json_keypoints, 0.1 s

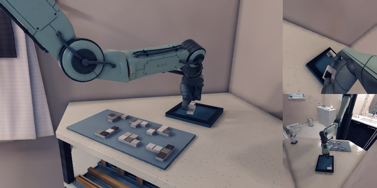R 741 -15 52, -1 -1 -100, 84 54 -1, 26, tips 22 25 130, 23 87 131, 8 54 76, -13 52 68. Base. Camera 134 -538 362, 56 77 -31, 81 -59 -1
{"arm": {"points": [742.6, -13.9, 172.0, 722.0, -27.2, 52.3, 760.9, -2.4, 51.7], "thumb": [22.5, 25.1, 129.6], "index": [22.7, 86.5, 130.7], "middle": [8.2, 54.3, 76.0], "ring": [-13.4, 52.1, 67.7]}, "base": [0.0, 0.0, 0.000]}

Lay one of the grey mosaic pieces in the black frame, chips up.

{"arm": {"points": [783.9, -33.3, 167.7, 770.6, -41.8, 47.7, 799.0, -29.5, 47.7], "thumb": [23.1, 37.8, 126.2], "index": [24.4, 74.6, 126.7], "middle": [8.3, 53.7, 76.2], "ring": [-13.4, 51.4, 68.0]}}
